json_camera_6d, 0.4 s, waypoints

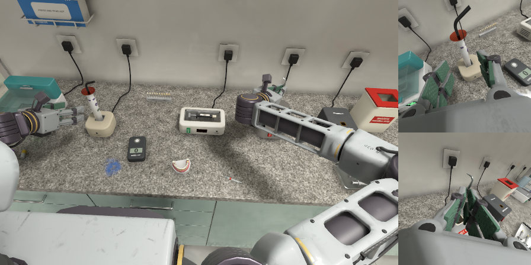R 291 -146 827, 64 -33 69, 73 53 -42, 7. L -429 -69 755, 20 -27 94, 97 21 -14, 60. Camera 743, 4 -65 -76
{"right": {"position": [0.291, -0.146, 0.827], "rotation": [0.230, -0.777, -0.587, 0.733, 0.535, -0.421], "gripper": 0.007}, "left": {"position": [-0.429, -0.069, 0.755], "rotation": [0.163, -0.939, -0.303, 0.966, 0.214, -0.142], "gripper": 0.060}}

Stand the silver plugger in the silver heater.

{"right": {"position": [0.287, -0.124, 0.858], "rotation": [0.231, -0.778, -0.585, 0.732, 0.535, -0.422], "gripper": 0.000}, "left": {"position": [-0.429, -0.069, 0.755], "rotation": [0.164, -0.938, -0.304, 0.966, 0.215, -0.142], "gripper": 0.060}}
